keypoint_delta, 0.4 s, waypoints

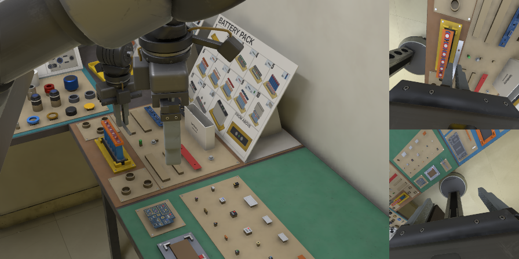R -40 411 616, 0 100 0, 10 0 -99, 110. L -209 762 1196, 0 100 0, 89 0 45, 8. Base. Camera 868, -1 55 83, 100 1 0

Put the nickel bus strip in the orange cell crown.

R500500500 L487501498495500497503501501 B500500500
